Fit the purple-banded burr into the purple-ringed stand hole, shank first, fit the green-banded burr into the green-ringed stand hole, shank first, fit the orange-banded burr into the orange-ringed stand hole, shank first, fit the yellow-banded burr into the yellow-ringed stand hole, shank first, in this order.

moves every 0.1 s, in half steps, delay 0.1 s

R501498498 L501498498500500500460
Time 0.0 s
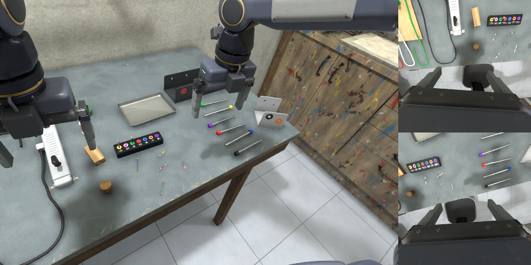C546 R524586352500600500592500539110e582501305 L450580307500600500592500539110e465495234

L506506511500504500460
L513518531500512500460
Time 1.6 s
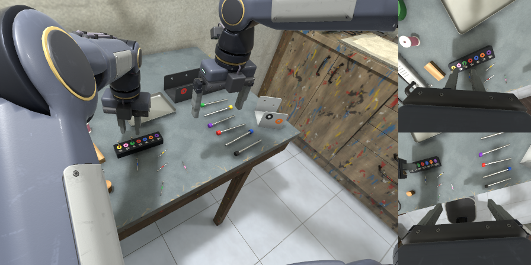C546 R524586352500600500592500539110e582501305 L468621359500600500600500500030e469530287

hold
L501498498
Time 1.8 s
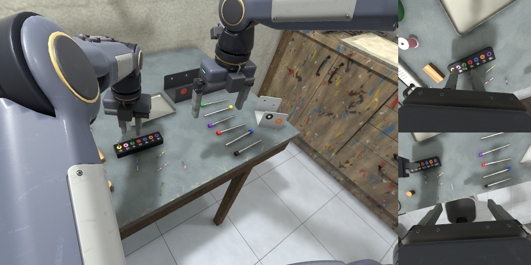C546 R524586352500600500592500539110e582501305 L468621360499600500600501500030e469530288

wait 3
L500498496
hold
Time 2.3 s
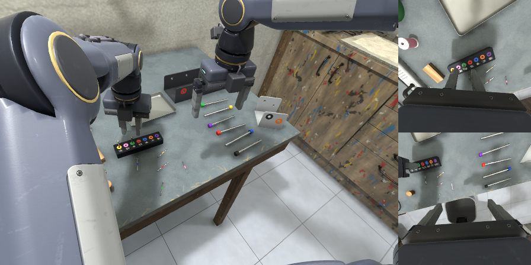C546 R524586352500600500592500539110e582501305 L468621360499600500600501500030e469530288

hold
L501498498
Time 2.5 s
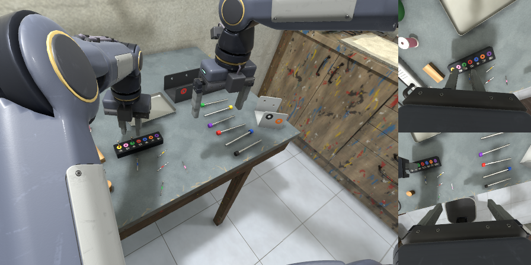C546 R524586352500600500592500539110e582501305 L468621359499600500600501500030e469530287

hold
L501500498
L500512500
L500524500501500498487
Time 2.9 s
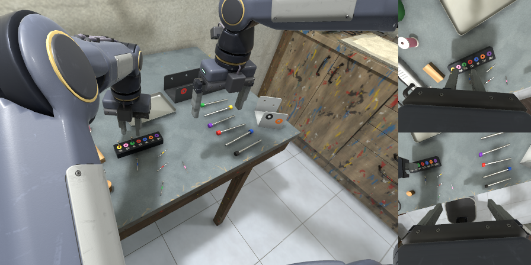C546 R524586352500600500592500539110e582501305 L468621359499600500600501500030e469531288

L500526500
L499522497
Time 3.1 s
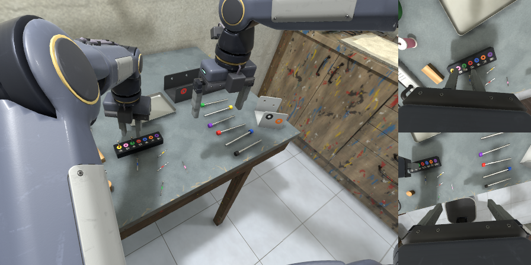C546 R524586352500600500592500539110e582501305 L468624360500600500600500500030e469532288

L499520497
L501516498
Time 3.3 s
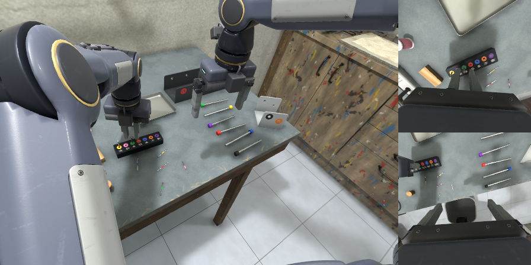C546 R524586352500600500592500539110e582501305 L468627360500600500600500500017e468533289

L501508498
hold
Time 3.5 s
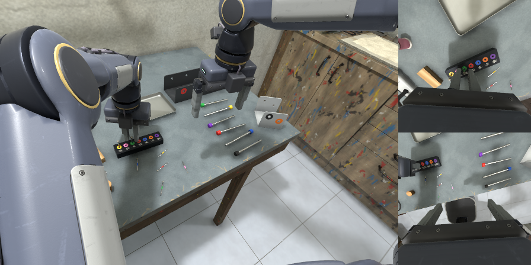C546 R524586352500600500592500539110e582501305 L468628360500600500600500500017e468534289

L499498497500500500483
L501498498
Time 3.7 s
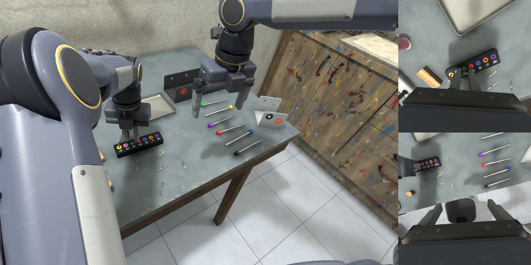C546 R524586352500600500592500539110e582501305 L468629360500600500600500500017e468534289

hold
hold
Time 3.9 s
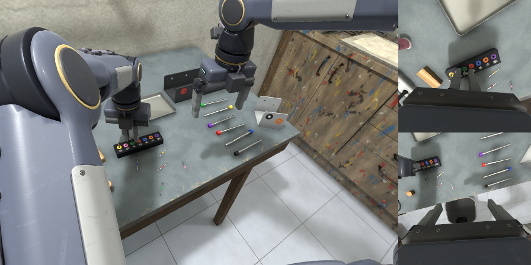C546 R524586352500600500592500539110e582501305 L468629360500600500600500500008e468534289

hold
hold
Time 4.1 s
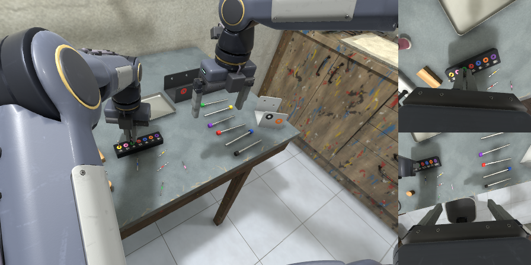C546 R524586352500600500592500539110e582501305 L468629360500600500600500500006e468534289

L501492498
L501484498
L501478498
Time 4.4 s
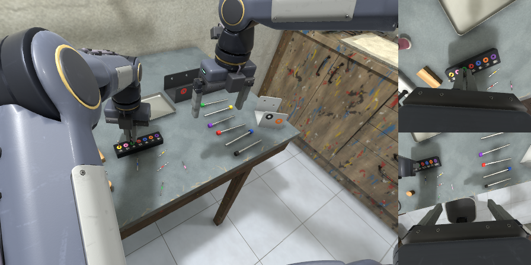C546 R524586352500600500592500539110e582501305 L468628360500600500600500500006e468534289

L501478498
L501478498
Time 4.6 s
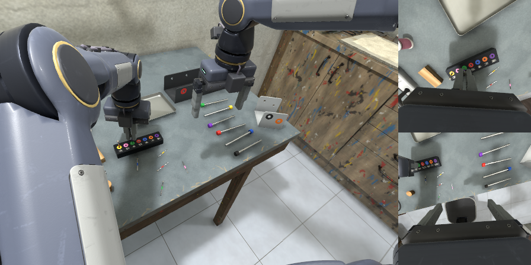C546 R524586352500600500592500539110e582501305 L468626360500600500600500500006e468533289

L502474501
L513474505
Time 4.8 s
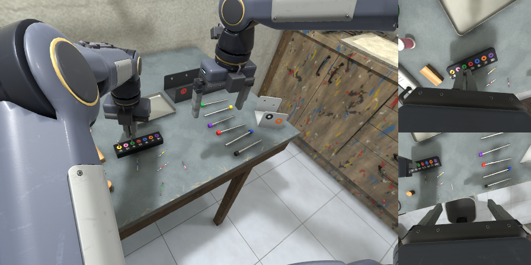C546 R524586352500600500592500539110e582501305 L468623360500600500600500500006e468531288

L525478513
L541486522
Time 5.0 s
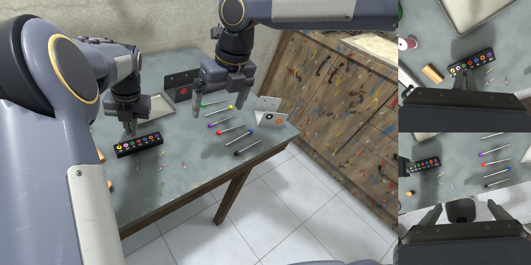C546 R524586352500600500592500539110e582501305 L468621360500600500600500500006e469531288

L551494528
L560498532
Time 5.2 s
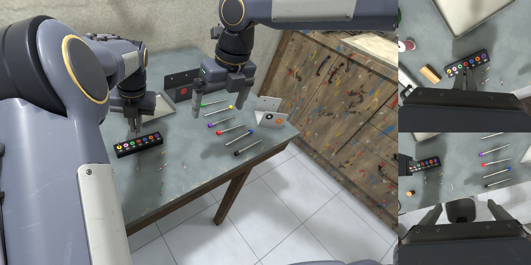C546 R524586352500600500592500539110e582501305 L474620363500600500600500500006e473533291

L558500531
L544504523500500500500
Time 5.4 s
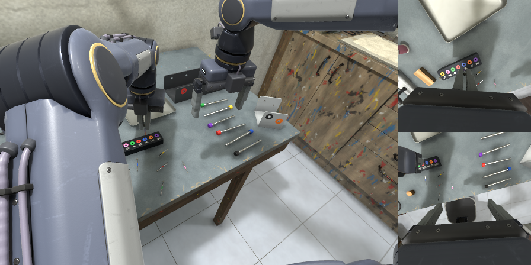C546 R524586352500600500592500539110e582501305 L478620366500600500600500500006e475534292

L527510514
L511508505
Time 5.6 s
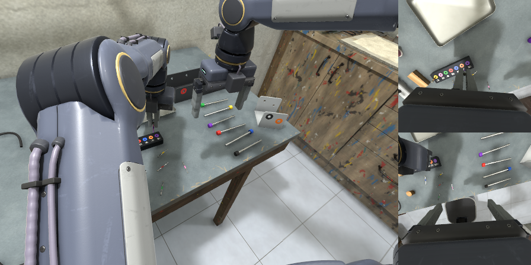C546 R524586352500600500592500539110e582501305 L483620369500600500600500500006e479537294

L503502499
hold
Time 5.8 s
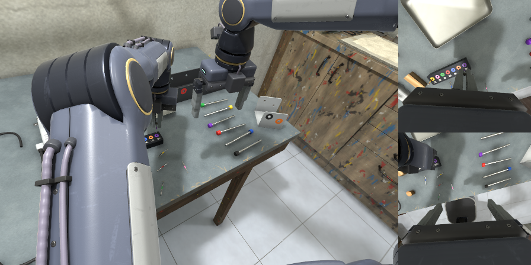C546 R524586352500600500592500539110e582501305 L485621370500600500600500500006e480538295

hold
L501500498
L501504498
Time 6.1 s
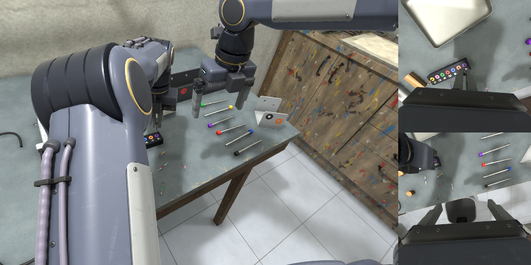C546 R524586352500600500592500539110e582501305 L485621370500600500600500500006e480538295

L501508498
L499510497
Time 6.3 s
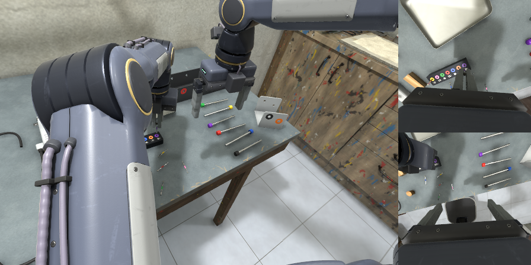C546 R524586352500600500592500539110e582501305 L485622370500600500600500500006e480538295

L499510497501500498500
L499508497
